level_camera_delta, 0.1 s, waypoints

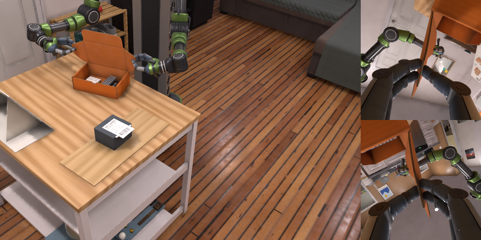R -501 878 1641, 100 5 -3, 5 -34 94, 0, tips 0 -8 144, 12 5 146, -12 9 146. L -174 878 1542, -85 5 53, -48 34 -81, 0, tips 0 7 145, 12 -6 146, -12 -9 146. Base. Camera 1051, 4 63 78, 100 -6 0

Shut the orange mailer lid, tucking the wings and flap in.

R506505476500492497500t500511495i500489495m500487494 L484505485501506502501t500487494i500509496m500517491 B500500500
